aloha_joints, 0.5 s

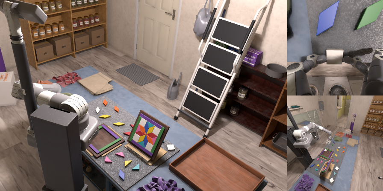R joints -85 92 -57 84 65 69 100, 449 413 28, -3 -6 -100, -44 -90 6, 48, tips 0 -37 160, 30 121 160, 0 34 162, -30 124 157. Torso joints 981. Base. Camera -903 -674 1435, 79 25 -57, 34 -94 6
[-1.488, 1.600, -1.003, 1.467, 1.140, 1.212, 1.748, 0.32, 0.000, -0.037, 0.160, 0.030, 0.121, 0.160, 0.000, 0.034, 0.162, -0.030, 0.124, 0.157, 0.981, 0.000, 0.000, 0.000]

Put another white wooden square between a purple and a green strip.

[-1.488, 1.600, -1.003, 1.467, 1.140, 1.212, 1.748, 0.27, 0.000, -0.037, 0.160, 0.030, 0.125, 0.157, 0.000, 0.029, 0.160, -0.030, 0.124, 0.157, 0.981, 0.000, 0.000, 0.000]
